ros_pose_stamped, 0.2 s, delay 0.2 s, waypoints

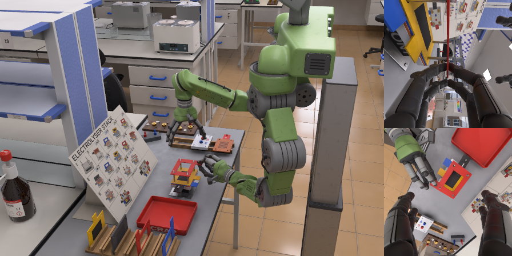R 444 -74 235, 0 0 -100, 82 57 0, 126, tips 18 -74 147, 18 74 147, -18 74 147, -18 -74 146. L 384 -105 106, 85 -52 -2, 3 0 100, 0, tips 19 5 146, 18 -7 146, -18 -5 145, -18 5 145. Base. Camera -21 1324 1076, 26 -84 -48, -96 -28 -4
right_pose: {position: {x: 0.4444, y: -0.0744, z: 0.2349}, orientation: {x: 0.463, y: 0.886, z: 0.000, w: 0.002}}
right_gripper: {position: 0.1261}
right_thumb: {thumb_x: 0.0184, thumb_y: -0.0737, thumb_z: 0.1468}
right_index: {index_x: 0.0184, index_y: 0.0738, index_z: 0.1468}
right_middle: {middle_x: -0.0184, middle_y: 0.0738, middle_z: 0.1470}
right_ring: {ring_x: -0.0184, ring_y: -0.0739, ring_z: 0.1464}
left_pose: {position: {x: 0.3839, y: -0.1045, z: 0.1065}, orientation: {x: 0.623, y: 0.352, z: 0.337, w: 0.612}}
left_gripper: {position: 0.0000}
left_thumb: {thumb_x: 0.0186, thumb_y: 0.0053, thumb_z: 0.1461}
left_index: {index_x: 0.0184, index_y: -0.0071, index_z: 0.1464}
left_middle: {middle_x: -0.0184, middle_y: -0.0049, middle_z: 0.1453}
left_ring: {ring_x: -0.0184, ring_y: 0.0046, ring_z: 0.1453}
base: {forward: 0.0000, left: 0.0000, turn_left: 0.000}

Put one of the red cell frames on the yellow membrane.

right_pose: {position: {x: 0.4445, y: -0.0745, z: 0.2347}, orientation: {x: 0.463, y: 0.886, z: 0.000, w: 0.002}}
right_thumb: {thumb_x: 0.0184, thumb_y: -0.0738, thumb_z: 0.1469}
right_index: {index_x: 0.0184, index_y: 0.0738, index_z: 0.1469}
right_middle: {middle_x: -0.0184, middle_y: 0.0737, middle_z: 0.1470}
right_ring: {ring_x: -0.0184, ring_y: -0.0738, ring_z: 0.1465}
left_pose: {position: {x: 0.3840, y: -0.1045, z: 0.1041}, orientation: {x: 0.623, y: 0.352, z: 0.337, w: 0.612}}
left_thumb: {thumb_x: 0.0185, thumb_y: -0.0185, thumb_z: 0.1321}
left_index: {index_x: 0.0184, index_y: 0.0280, index_z: 0.1232}
left_middle: {middle_x: -0.0184, middle_y: 0.0254, middle_z: 0.1250}
left_ring: {ring_x: -0.0184, ring_y: -0.0257, ring_z: 0.1239}
base: {forward: -0.0002, left: -0.0003, turn_left: 0.000}
